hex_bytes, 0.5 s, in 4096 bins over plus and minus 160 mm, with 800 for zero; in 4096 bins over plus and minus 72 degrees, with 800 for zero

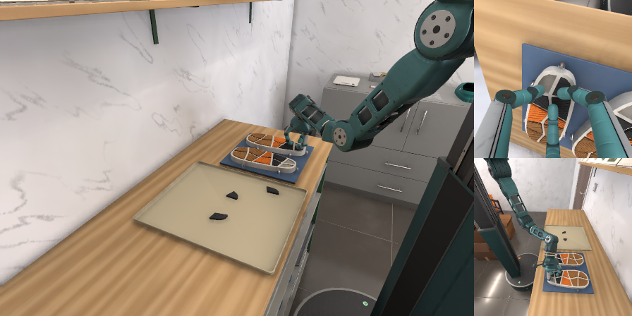R 262 568 1074, -7 96 26, -69 14 -71, 28, tips 0 -25 152, 15 9 149, -22 12 153. Base. Camera 622, 0 51 86, 100 -1 0

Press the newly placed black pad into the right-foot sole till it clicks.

773A7A56F7BC8DB7EAB528007CF8017C97DC7D17D981A7FB800800800
